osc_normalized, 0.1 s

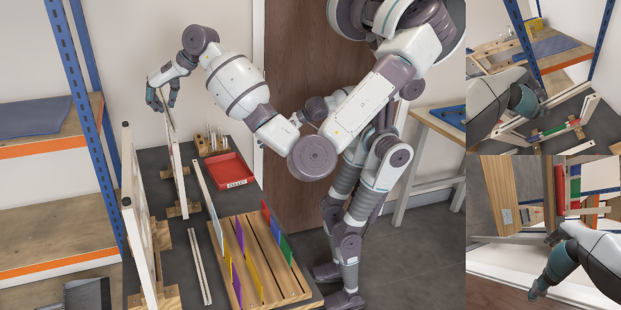R 299 -269 -20, 37 -63 -69, 86 52 -1, 119, tips 21 -14 152, 30 130 154, 6 130 154. L 737 57 341, 4 -31 -95, -99 -14 0, 13, tips 21 -45 155, 29 -79 156, 5 -77 156. Base. Camera 643 1110 774, -9 -85 -53, -99 13 -4

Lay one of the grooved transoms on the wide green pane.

[0.000, 0.000, 0.000, 0.000, 0.000, 0.000, -1.00, 0.000, 0.000, 0.000, 0.000, 0.000, 0.000, 0.000, 0.000, 0.000, 0.002, -0.002, -0.012, 0.000, 0.000, 0.000, 1.00, 0.000, 0.000, 0.000, 0.000, 0.000, 0.000, 0.000, 0.000, 0.000, 0.000, 0.000, 0.000]
